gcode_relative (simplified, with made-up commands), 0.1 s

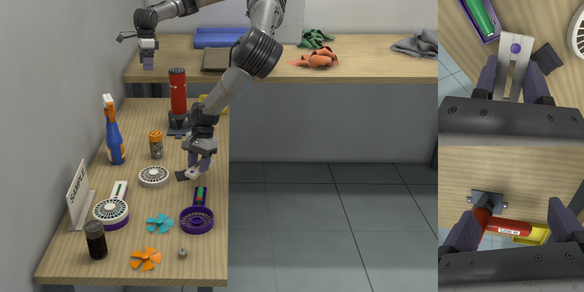R 504 51 243, 6 11 -99, 39 -92 -8, 94. L 232 499 71, 12 21 -97, 87 -50 0, 37. Base. Camera 33 1632 830, 10 -85 -51, -99 -11 -1

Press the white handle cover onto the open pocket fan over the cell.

T2 G91 G1 X-5.1 Y21.7 Z-0.9 A0.7 B-0.2 C6.7 S27.1
